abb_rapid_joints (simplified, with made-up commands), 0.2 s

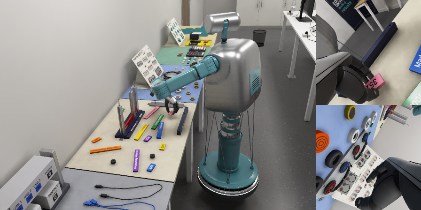R joints 0 68 -8 100 -38 15 20, 549 -413 133, 93 -17 -32, 17 98 -1, 27, tips 15 17 124, 15 76 125, 7 44 74. L joints 70 56 -84 109 99 -97 -121, 323 275 45, 1 1 -100, 99 11 1, 22, tips 15 -27 124, 21 -64 125, 4 -64 125. Torso joints 265. Base. Camera -657 1661 1005, 55 -69 -47, -80 -59 -6
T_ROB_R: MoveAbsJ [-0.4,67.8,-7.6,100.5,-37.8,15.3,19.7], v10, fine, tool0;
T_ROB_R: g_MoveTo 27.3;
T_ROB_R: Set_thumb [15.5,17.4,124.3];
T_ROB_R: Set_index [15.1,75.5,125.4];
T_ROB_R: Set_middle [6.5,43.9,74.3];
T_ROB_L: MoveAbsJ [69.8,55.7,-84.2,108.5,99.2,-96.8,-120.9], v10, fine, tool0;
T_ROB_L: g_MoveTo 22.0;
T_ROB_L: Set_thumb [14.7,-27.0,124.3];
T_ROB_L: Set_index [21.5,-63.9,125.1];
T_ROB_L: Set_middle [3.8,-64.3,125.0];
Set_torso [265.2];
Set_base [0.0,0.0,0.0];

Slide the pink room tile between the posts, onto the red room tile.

T_ROB_R: g_MoveTo 27.0;
T_ROB_R: Set_thumb [15.9,18.0,124.2];
T_ROB_R: Set_index [16.0,76.0,125.4];
T_ROB_R: Set_middle [6.5,43.9,74.4];
T_ROB_L: MoveAbsJ [72.4,57.7,-82.4,112.3,95.6,-96.0,-117.9], v150, fine, tool0;
T_ROB_L: g_MoveTo 7.4;
T_ROB_L: Set_thumb [16.7,-47.0,118.6];
T_ROB_L: Set_index [20.8,-51.8,121.0];
T_ROB_L: Set_middle [4.0,-58.0,122.7];
Set_base [0.0,0.2,0.0];
